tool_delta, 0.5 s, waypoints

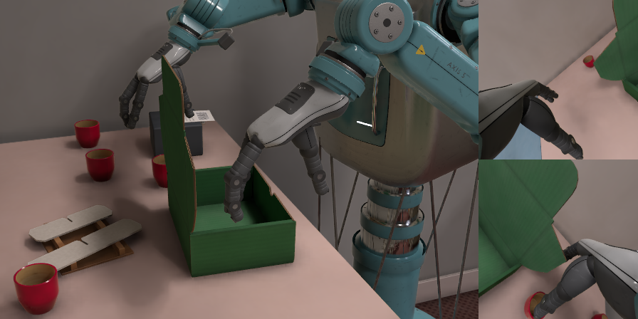R -148 364 1058, 0 100 0, -88 0 -47, 96, tips 15 -12 123, 21 106 124, 4 106 125. L 46 313 627, 1 100 0, 90 -1 43, 96, tips 15 12 123, 21 -106 124, 4 -106 125. Base. Camera 525, 0 39 92, 100 0 0

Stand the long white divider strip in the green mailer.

R500500500 L500500500 B482580393
